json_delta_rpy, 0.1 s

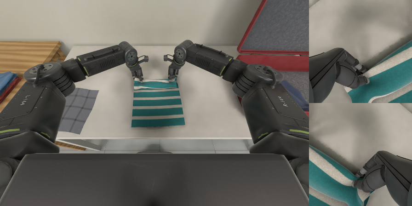R 576 -91 781, -47 15 -87, 88 5 -47, 5, tips 13 25 105, 14 42 105, 4 42 106, -11 39 103, -24 40 91. L 566 80 781, -45 -19 -87, -88 -5 47, 5, tips 13 -25 105, 19 -44 106, 3 -42 106, -10 -39 103, -23 -40 92. Base. Head 0 60. Camera 120 0 1285, 50 0 -87, 0 -100 0

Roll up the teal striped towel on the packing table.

{"right": {"position": {"x": 5.4, "y": 0.2, "z": 1.8}, "rotation": {"roll": 0.2, "pitch": -0.3, "yaw": 0.0}, "grip": 0.00}, "left": {"position": {"x": 6.1, "y": 0.1, "z": 1.3}, "rotation": {"roll": 0.0, "pitch": -0.3, "yaw": -0.2}, "grip": 0.00}}
